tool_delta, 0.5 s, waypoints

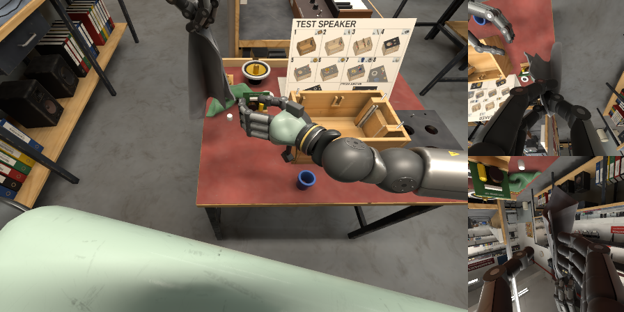R 48 346 357, -61 20 76, -78 0 -63, 39, tips 0 -29 145, 23 28 147, 0 27 147, -23 27 147. L -68 185 421, 5 97 25, -97 -1 23, 0, tips 0 3 144, 23 9 142, 0 -12 149, -23 7 142. Base. Camera 1404, 0 85 53, 100 0 0

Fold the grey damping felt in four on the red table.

R502503536500500500489t500505500i500496500m500495500r500498500 L500500500t500483490i500500499m500520492r500501499 B500500500
